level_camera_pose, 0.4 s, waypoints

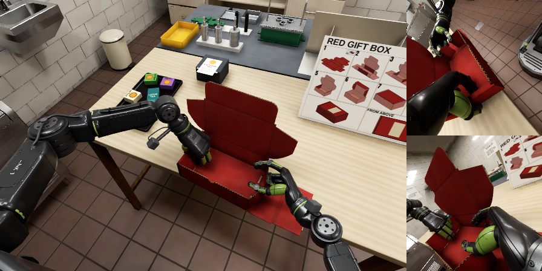R 121 629 354, -88 29 38, 36 -13 93, 48, tips 24 17 125, 23 80 125, 9 81 125, -10 41 65, -22 39 58. L -65 674 457, -10 98 19, -86 -18 49, 30, tips 15 -25 124, 23 -70 125, 6 -68 124, -10 -42 67, -21 -39 59. Base. Camera 1549, -4 77 64, 100 5 0
R530657339412529538536487593048t500500500i500500500m500500500r500500500l500500500 L484669364490598519414482549030t500500500i500500500m500500500r500500500l500500500 B500500500

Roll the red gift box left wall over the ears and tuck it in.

R530660338412528538536488592051t491497500i500499500m497500500 L483669365490598519414482548000t503467488i498517496m500516495r500499496l501499496
